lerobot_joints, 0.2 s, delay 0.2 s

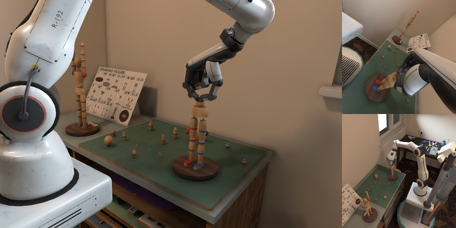R joints 32 18 93 -1 107 -157, 516 -150 254, 0 1 -100, 9 100 1, 0, tips 24 55 155, 26 76 157, 9 64 90, -14 61 80, -31 59 73. Torso joints 461. Base. Camera -158 -517 435, 78 56 -29, 59 -81 4
{"j1.pos": 31.6, "j2.pos": 18.4, "j3.pos": 92.6, "j4.pos": -1.1, "j5.pos": 107.1, "j6.pos": -157.1, "grip.pos": 0, "thumb_x.pos": 24.3, "thumb_y.pos": 55.3, "thumb_z.pos": 154.7, "index_x.pos": 26.4, "index_y.pos": 76.2, "index_z.pos": 157.3, "middle_x.pos": 9.2, "middle_y.pos": 63.7, "middle_z.pos": 89.9, "ring_x.pos": -14.2, "ring_y.pos": 60.8, "ring_z.pos": 80.1, "little_x.pos": -30.8, "little_y.pos": 59.1, "little_z.pos": 72.8, "t1.pos": 460.9, "forward.pos": 0.0, "left.pos": 0.0, "turn_left.pos": 0.0}

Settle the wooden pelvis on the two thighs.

{"j1.pos": 32.9, "j2.pos": 18.8, "j3.pos": 93.0, "j4.pos": 0.4, "j5.pos": 107.7, "j6.pos": -157.1, "grip.pos": 0, "thumb_x.pos": 25.1, "thumb_y.pos": 59.3, "thumb_z.pos": 152.6, "index_x.pos": 27.2, "index_y.pos": 72.2, "index_z.pos": 155.3, "middle_x.pos": 9.2, "middle_y.pos": 63.1, "middle_z.pos": 91.9, "ring_x.pos": -15.0, "ring_y.pos": 59.8, "ring_z.pos": 81.7, "little_x.pos": -30.2, "little_y.pos": 58.9, "little_z.pos": 74.0, "t1.pos": 460.9, "forward.pos": -0.2, "left.pos": 0.1, "turn_left.pos": 0.0}
